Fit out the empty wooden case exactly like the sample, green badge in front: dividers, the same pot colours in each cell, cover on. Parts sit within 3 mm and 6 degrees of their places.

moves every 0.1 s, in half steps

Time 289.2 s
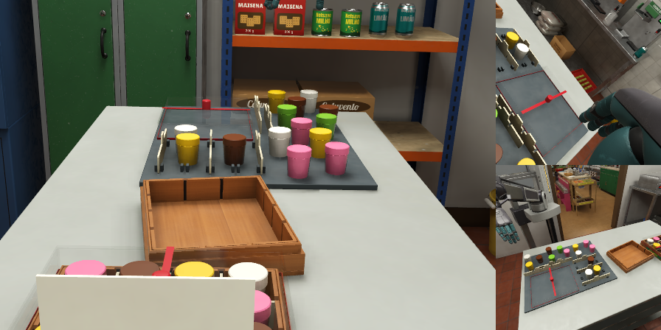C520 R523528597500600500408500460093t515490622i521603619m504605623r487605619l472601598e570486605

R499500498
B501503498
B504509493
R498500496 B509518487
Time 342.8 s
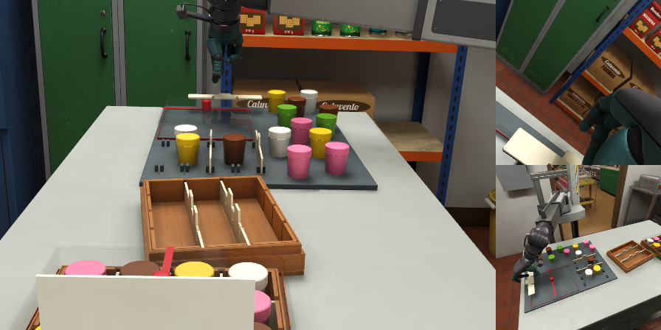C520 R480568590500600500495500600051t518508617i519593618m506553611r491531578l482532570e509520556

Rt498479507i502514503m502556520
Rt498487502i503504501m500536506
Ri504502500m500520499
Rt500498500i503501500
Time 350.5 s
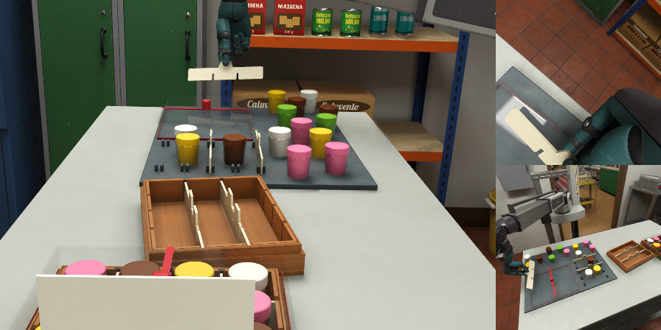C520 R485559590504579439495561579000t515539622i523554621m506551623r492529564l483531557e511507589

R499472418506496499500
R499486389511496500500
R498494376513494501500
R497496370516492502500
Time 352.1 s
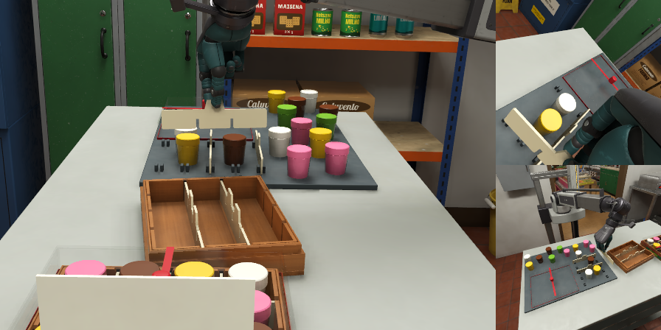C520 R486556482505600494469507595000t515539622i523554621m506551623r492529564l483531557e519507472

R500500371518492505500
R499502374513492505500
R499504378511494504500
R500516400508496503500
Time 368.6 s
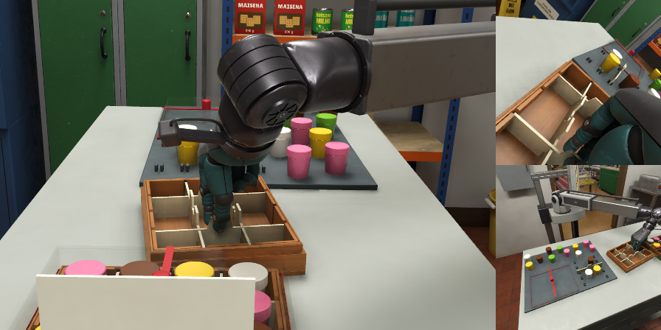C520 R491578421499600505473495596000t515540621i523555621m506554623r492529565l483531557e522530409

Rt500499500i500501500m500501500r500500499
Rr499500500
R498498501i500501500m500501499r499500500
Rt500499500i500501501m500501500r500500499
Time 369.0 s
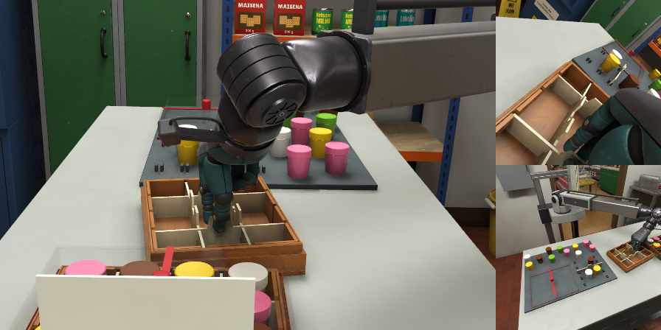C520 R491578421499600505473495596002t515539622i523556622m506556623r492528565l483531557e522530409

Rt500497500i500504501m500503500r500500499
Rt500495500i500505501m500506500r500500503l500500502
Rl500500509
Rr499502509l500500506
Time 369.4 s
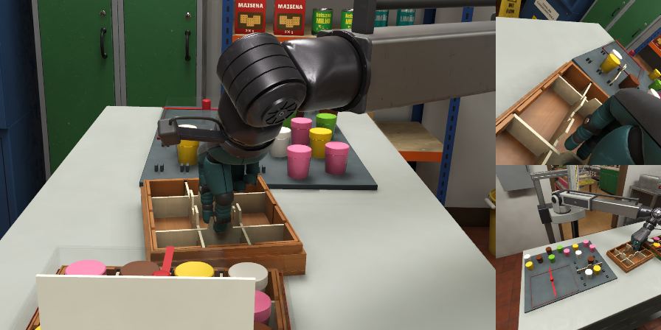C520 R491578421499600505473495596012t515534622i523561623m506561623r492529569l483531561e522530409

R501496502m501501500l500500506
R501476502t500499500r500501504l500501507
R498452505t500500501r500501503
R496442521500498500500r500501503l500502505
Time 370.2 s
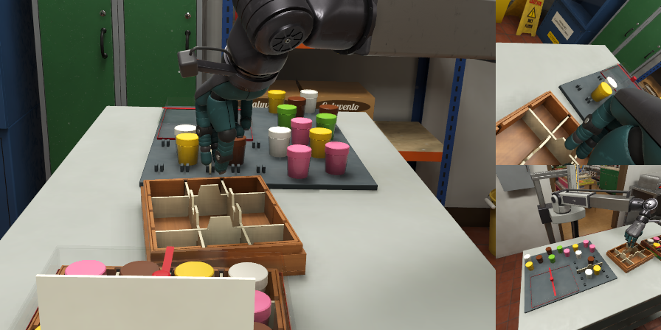C520 R490563438499600505455496589012t515534622i523562623m507562623r491531578l482532570e525517424

R492494600498452501500
R491500594500452500500
R492502586500452500500
R491500585498452501500
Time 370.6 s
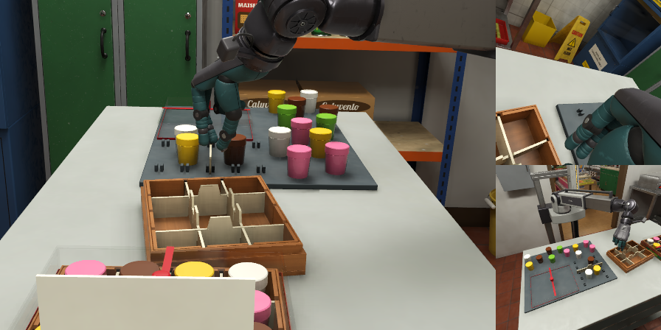C520 R488563458499600503426497567012t515534622i523562623m507562623r491531578l482532570e533517449

R491500585497452499500
R491500585497454499500
R491500585497452499500
R492500586497452499500
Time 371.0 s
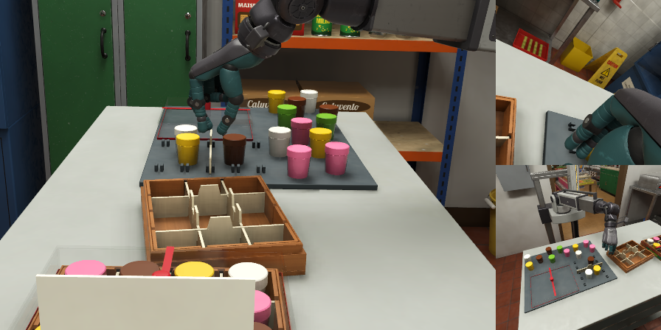C520 R486563476499600501407499537012t515534622i523562623m507562623r491531578l482532570e537516473

R492502591498454501500
R489504599498454501500
R488508601499456498500
R490514596499462498500
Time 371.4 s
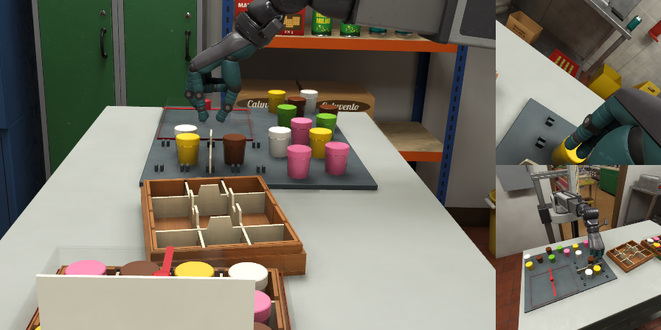C520 R484565497500600500400500504012t515534622i523562623m507562623r491531578l482532570e537517499

R492522582500472500500
R495528557500486500500
R497528532
R498516514
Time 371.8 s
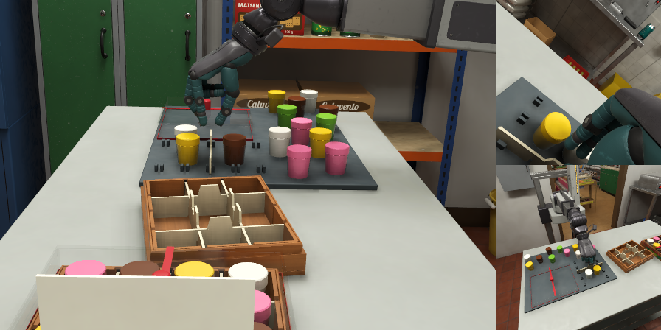C520 R483570507500600500400500494012t515534622i523562623m507562623r491531578l482532570e536521513

hold
R500502500
hold
hold
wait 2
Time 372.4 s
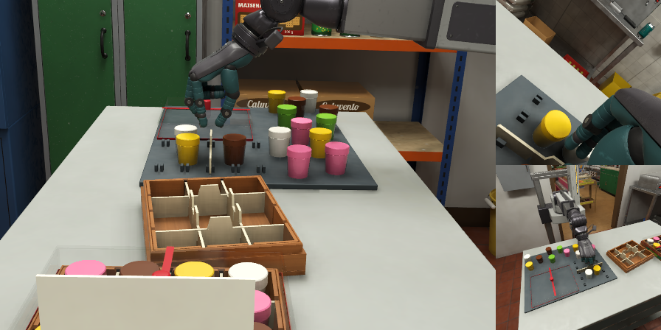C520 R483570507500600500400500495012t515534622i523562623m507562623r491531578l482532570e536522513

R499500498
hold
hold
hold
R498510501
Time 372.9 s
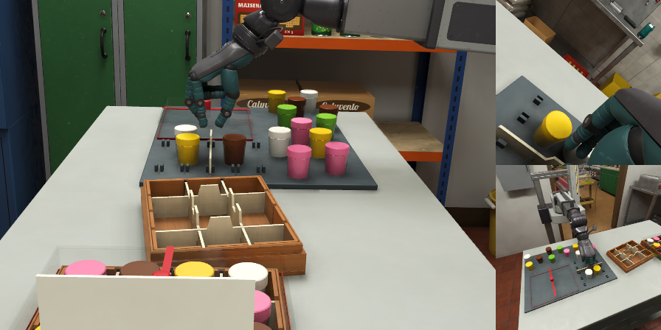C520 R483570507500600500400500495012t515534622i523562623m507562623r491531578l482532570e536522513

R498518501
R498526501
R498528501t500503499i500498499m500499500
R498522501t500505499i500495499m500496500
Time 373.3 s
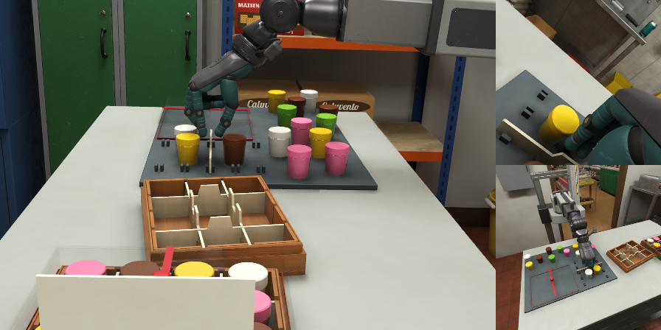C520 R483575507500600500400500495012t515535622i523561623m507561623r491531578l482532570e536526512

R498516501i500498500
Rt500503500m500496500
Ri500499499
Rt501501500i500499500
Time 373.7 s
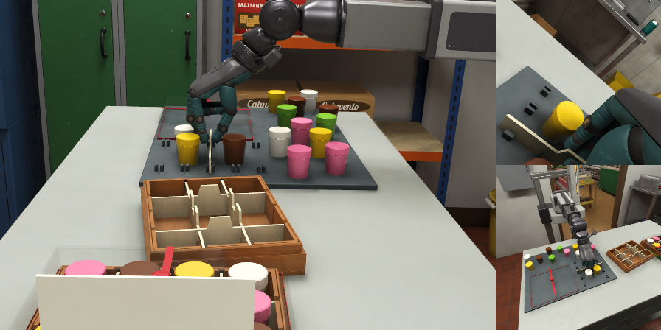C520 R483577507500600500400500495003t515539622i523558622m507557623r491531578l482532570e536528512

Rt501506497i500497499m499497498r500499497l501500498
Rt501500500i500503501m500499500r500500499l500500501
Rt500498501i500501501m500501501
Rr500500501
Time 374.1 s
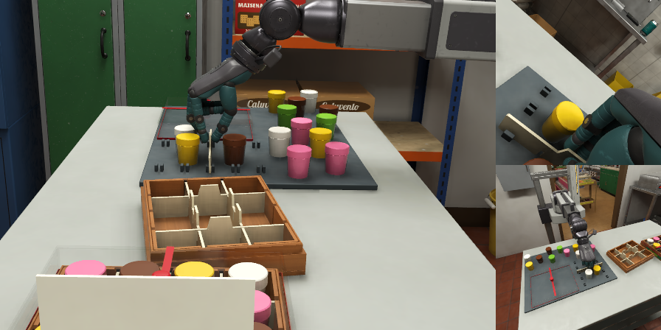C520 R483577507500600500400500495004t515539622i524559622m506557623r491531578l482532570e536528512

Ri500497499m500501500
Rt500505499i500499500m500497499r500500499l501500500
Rt500501500i500499500m500499500r500500499
hold
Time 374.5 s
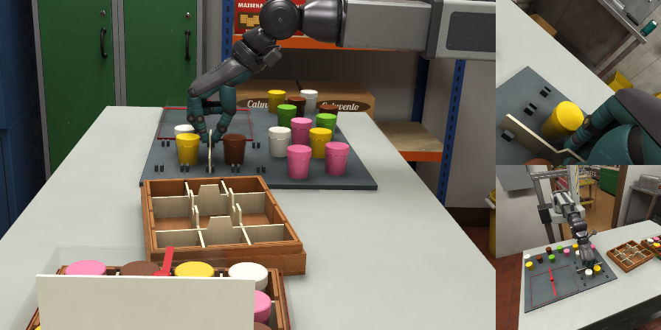C520 R483577507500600500400500495002t515540622i524557622m506556623r491531578l482532570e536528512

Ri500499500l500501501
hold
hold
Rt500504500i500497500m500495500
Rt500505500i500496499
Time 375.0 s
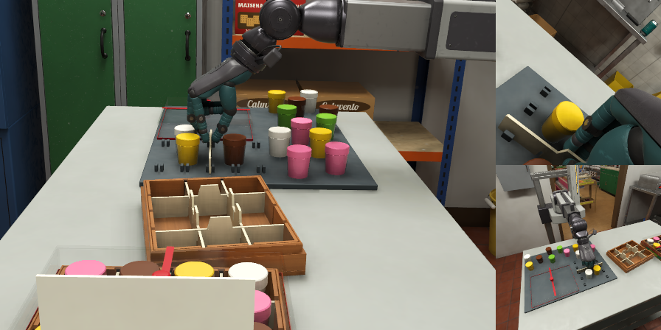C520 R483577507500600500400500495001t515539622i524556621m506556623r491532578l482532570e536528512

Rt500501499i500498499m500498499
Rt501506497m499497498l501500500
Rt501511495i499498499m499495497r500499496l501499497
Rt502514494i499496499m499494497l502499496
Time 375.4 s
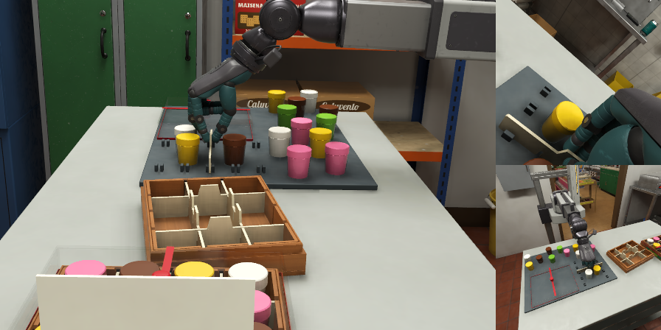C520 R483577507500600500400500495000t515540622i524555621m506555623r492531577l482532570e536528512

Rr500499496l502499496
Ri499495499m500493497r500499496l502499496
Rt501511496r500499496l501499496
Rr500499496l501499496
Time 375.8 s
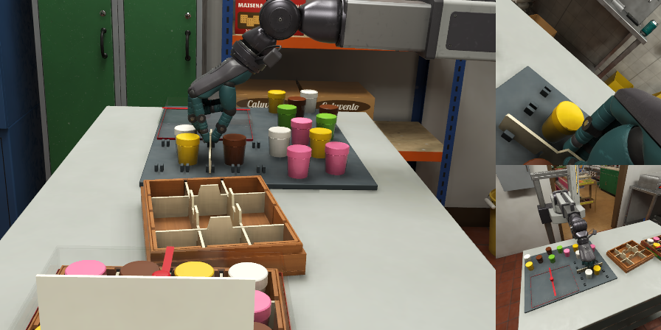C520 R483577507500600500400500495000t515541622i524554621m507554623r492530573l483530564e536528512

Rr500499496l501499496
R500488500t502512495r500499496l501500497
R498464501r500499496
R498442501r500499496l500501499
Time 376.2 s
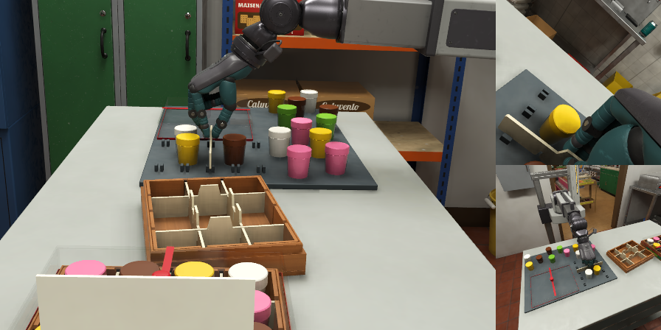C520 R483574507500600500400500495000t515541622i524554621m507554623r492529569l484530559e536525512

R500430500
R502436484500504500500t501512495r500500496l500501499
R503450457500514500500
R504470435498526501500
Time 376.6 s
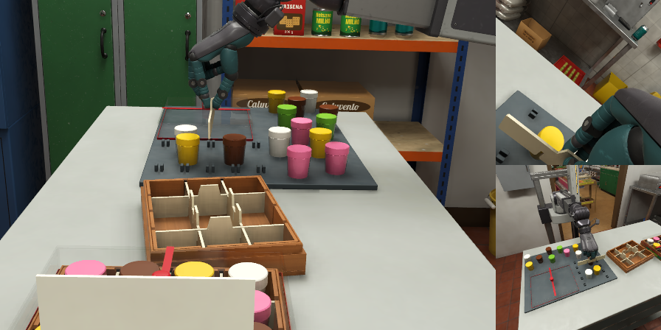C520 R483560502500600500400500499000t515541622i524554621m507554623r492528565l483531557e536514508

R507486421498538501500
R508494418498544501500
R506498423499546503500
R505500428499548503500
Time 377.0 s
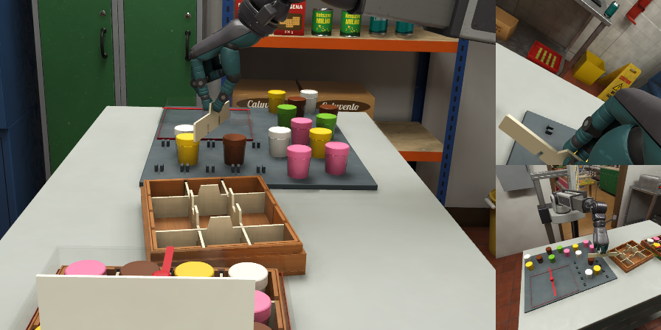C520 R485558485498600499405498530000t515541622i524554621m507554623r492528565l483531557e538513487

R505500432498548501500
R504500435498546501500
R505500437499546503500
R505500437501548502500
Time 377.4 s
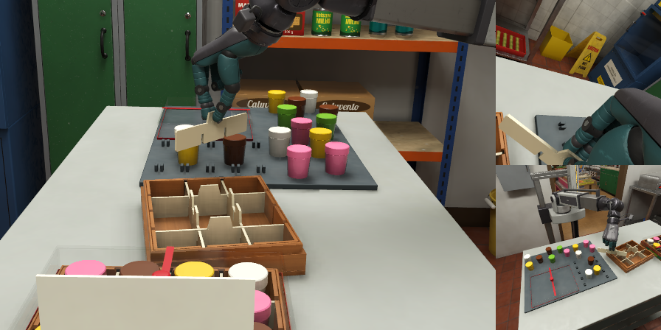C520 R487558471496600499421497562000t515541622i524554621m507554623r492528565l483531557e536513466

R505502437501548502500
R504502435501546502500
R504502430500546500500
R505502428500546500500
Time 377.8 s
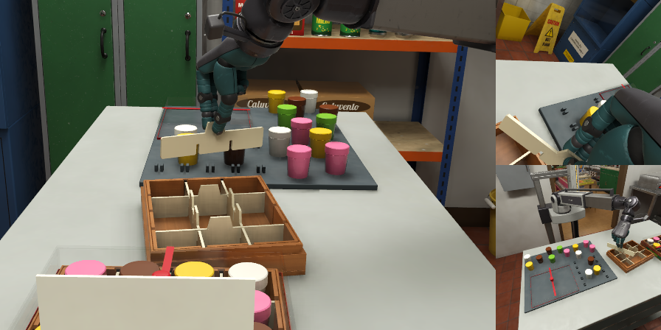C520 R488558456494600502448496585000t515541622i524554621m507554623r492528565l483531557e531513446

R507504421501548502500
R507512421500542500500
R504524426500532500500
R502532445500520500500
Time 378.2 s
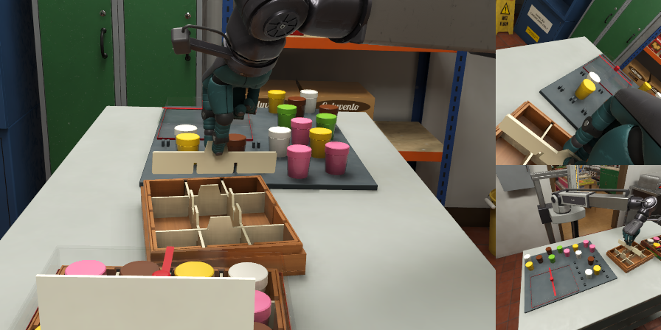C520 R490561439493600504476494597000t515541622i524554621m507554623r492528565l483531557e524515425

R502536469
R500528489497502499500
hold
hold
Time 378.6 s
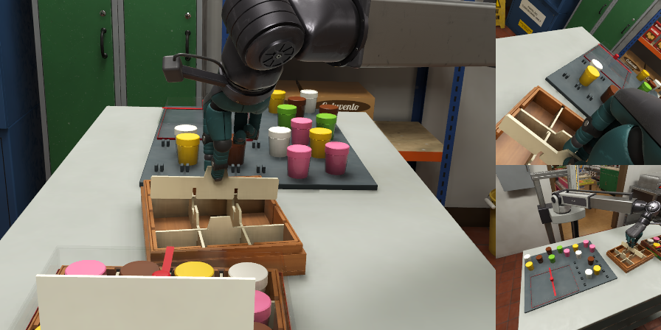C520 R490567434493600504480495598000t515541622i524554621m507554623r492528565l483531557e523520421

hold
hold
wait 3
R498504505497498499500
R496506506493498499500
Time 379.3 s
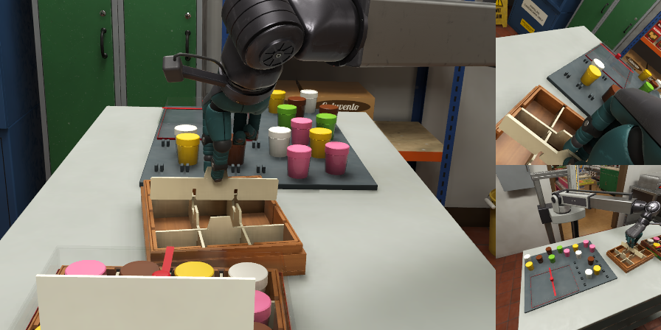C520 R490567435494600502479496598000t515541622i524554621m507554623r492528565l483531557e523520421

R498504505
hold
R499500503
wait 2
R498502501
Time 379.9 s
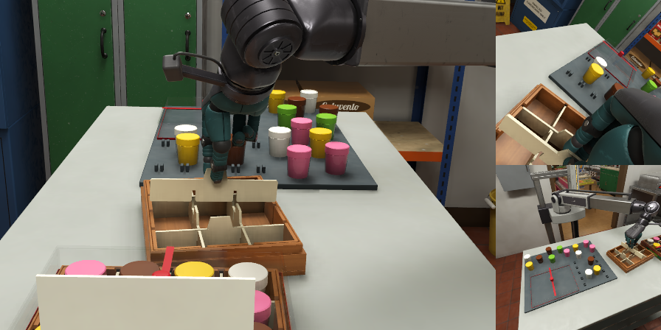C520 R490568435494600501479498598000t515541622i524554621m507554623r492528565l483531557e523520423

R498506501
R498508501500498500500
R499510503i499497499m499493496r500501498
R501510502
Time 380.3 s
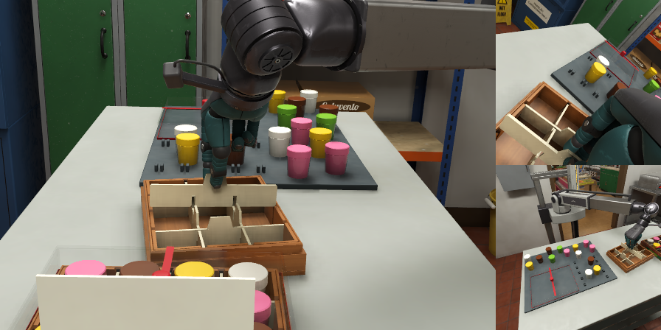C520 R490570435494600501478498598000t515541622i523554621m507554623r492529565l483531557e523522423

R501510502
R501510502
R502510504
R501510502
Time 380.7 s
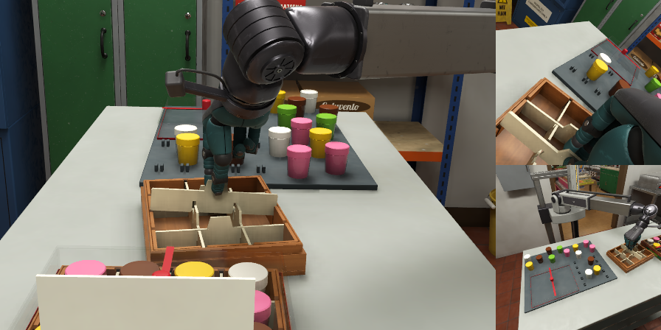C520 R490572435494600501478498598000t515541622i523554621m506554623r492529564l483531557e523524423

R498510501
R496512502501500497500
R496512502502500495500
R496510502501500493500
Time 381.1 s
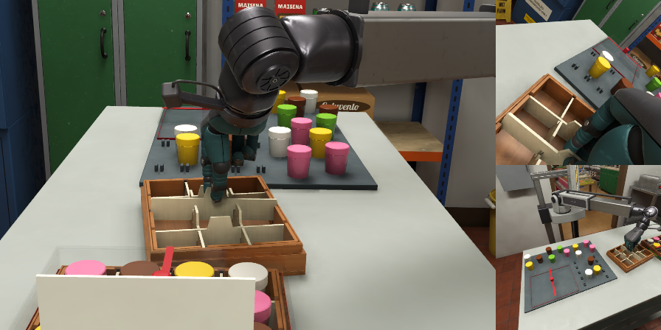C520 R490574435496600502478497598000t515541622i523554621m506554623r492529564l483531557e522526422

R496510502
R496510502
R498510501499500498500
R498510501
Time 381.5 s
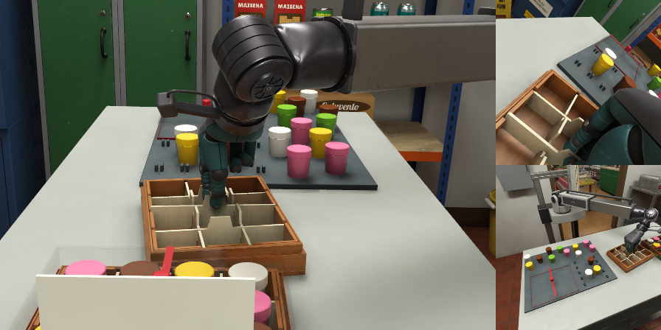C520 R490577435498600502478498598000t515541622i523554621m506554623r492529564l483531557e521528422

R499512503
R499510503
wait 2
Rt501511495m499494497
Rt500505498i500499500m500497499r500500499l501500500
R498498501t500499500i500501500m501500500r500500499l500500499
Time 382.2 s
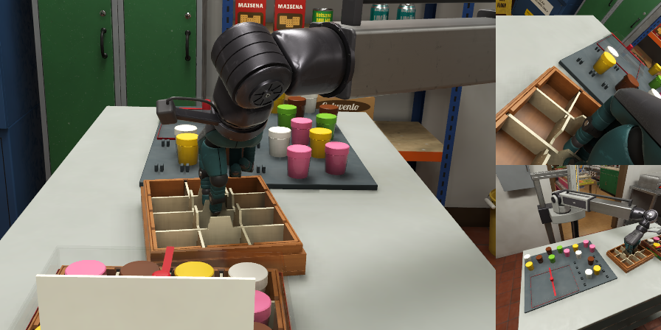C520 R489578435498600502478498598000t515540622i523555621m507554623r493529564l483531557e521529422

Rm500501500r499500500l500500501
Rr499500500l500500501
Rt500499500i500501501m499501500r500500501
Ri500502501m500502500r501500500
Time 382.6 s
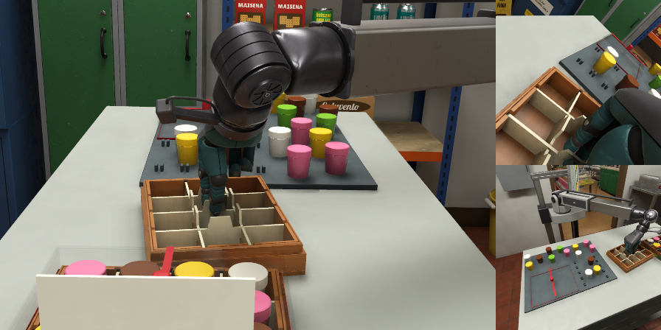C520 R489578435498600502478498598003t515538622i523556621m506556623r492529565l483531557e520529422

Rt500495500i500505501m500505500r500500501l500500502
Rt500495500i500505501m500506500r499500503l500500505
Rr499499506l500499507
Rr499501508l500500505
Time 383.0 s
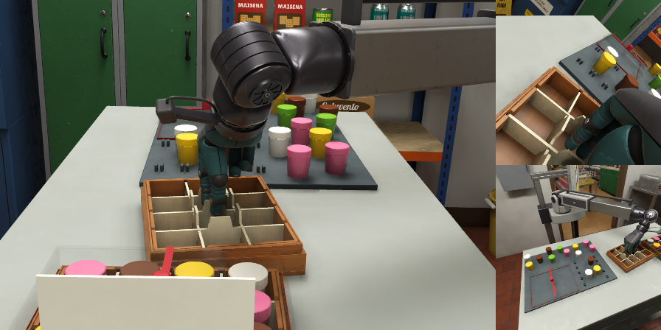C520 R489578435498600502478498598013t515534622i523561623m506562623r492528570l482530562e520529422

R499496503l500501503
R499486503r500502505l500501502
R499474503r500502504l500502507
R499466503l500501506
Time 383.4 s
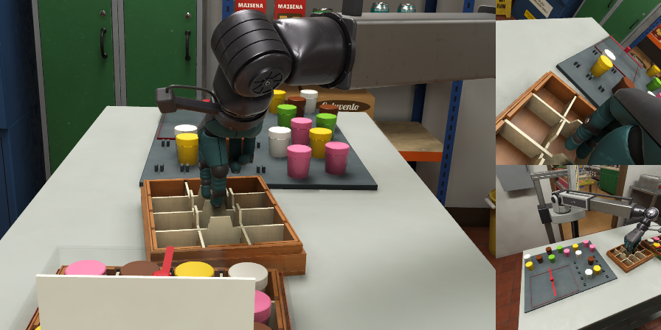C520 R489574435498600502478498598013t515533622i523561623m506562623r492531577l482532568e521526422

R499466503
R499474503
R498480501
hold
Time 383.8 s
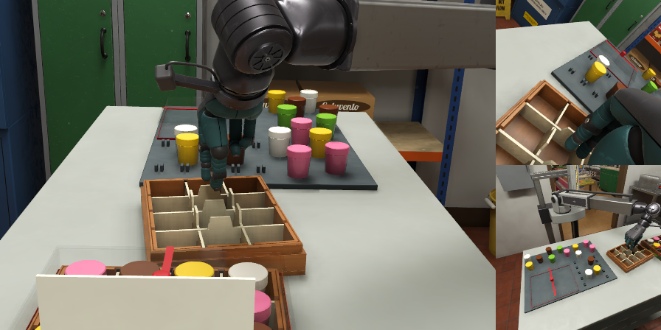C520 R489569435498600502478498598013t515533622i523561623m506562623r491532578l482532570e520521422

R499498503502500499500
hold
hold
Ri500501500
Rt500494501i500508501m500497498
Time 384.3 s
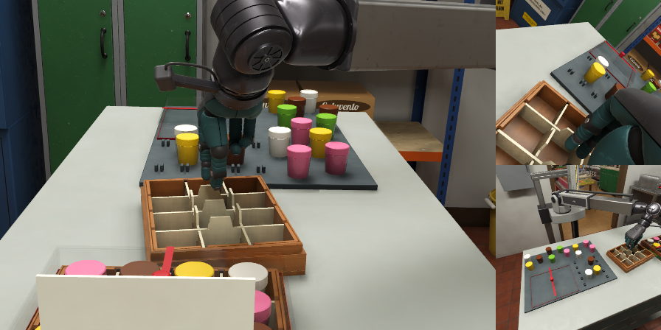C520 R489569435499600502478497598014t515533622i523562623m506562623r491532578l482532570e520521422

Rt500481503i499522501m499488490
Rt500467502i495533498m499480481
Rt501468499i495532495m500481474
Rt500475497i494521495m501488476
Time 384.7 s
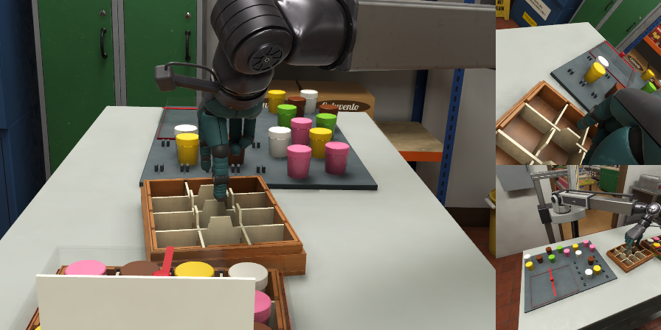C520 R489569435499600502478497598054t515500624i519598621m505540599r491532578l482532570e520521422

Rt500486497m501494484
Rm500497492
Rm500499496
R500496504t500502500i499498501
